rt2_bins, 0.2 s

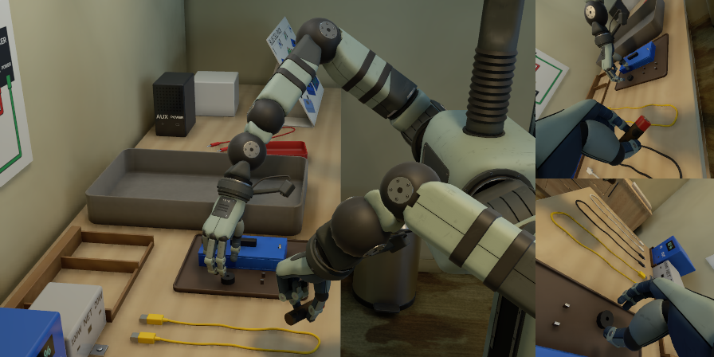R 492 33 46, 0 -1 -100, 51 86 -1, 35, tips 12 16 104, 19 64 105, 5 64 105, -8 34 55. L 380 268 111, 0 0 -100, -64 77 0, 5, tips 13 -27 104, 13 -52 105, 5 -38 53, -8 -37 47. Base. Camera 470 987 630, -5 -91 -40, -100 5 1

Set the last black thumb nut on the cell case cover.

0 129 128 116 128 128 128 162 129 132 127 128 126 128 128 126 128 128 128 128 128 128 128 128 128 128 255 128 128 128 128 128 128 128 128 128 128 128 128 128 128 128
